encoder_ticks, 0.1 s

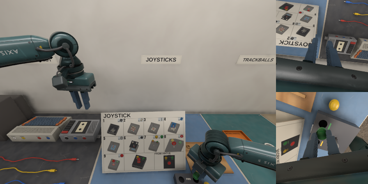R joints 57 64 -82 124 -114 79 117, 337 -250 100, -1 1 -100, -84 -55 0, 20. L joints 120 45 -105 102 -68 93 -130, 442 203 380, 0 1 -100, 9 100 1, 21. Torso joints 499. Base. Camera 119 0 628, 86 0 -51, 0 -100 0
2695,2779,1111,3454,756,2947,3382,20,3416,2560,858,3206,1272,3109,564,21,499,0,0,2048

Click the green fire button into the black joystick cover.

2678,2781,1107,3437,739,2932,3405,17,3416,2560,858,3206,1272,3110,564,21,499,0,0,2048
